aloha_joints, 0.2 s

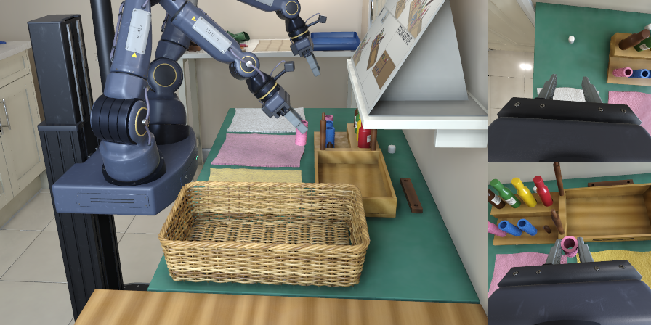R joints -79 50 -56 116 7 6 27, 487 -1 127, 67 4 -74, 6 -100 0, 29. L joints 19 17 -6 89 -7 43 -24, 522 433 175, 42 0 -91, 0 -100 0, 49. Torso joints 480. Base. Camera 523 -1398 611, -13 91 -39, 99 12 -4
[0.330, 0.300, -0.100, 1.556, -0.127, 0.747, -0.424, 0.45, -1.388, 0.873, -0.983, 2.021, 0.118, 0.105, 0.468, 0.27, 0.480, 0.000, 0.000, 0.000]

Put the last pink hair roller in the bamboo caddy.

[0.330, 0.300, -0.100, 1.556, -0.127, 0.746, -0.424, 0.45, -1.485, 1.041, -1.025, 1.912, 0.213, 0.200, 0.598, 0.23, 0.480, 0.000, 0.000, 0.000]
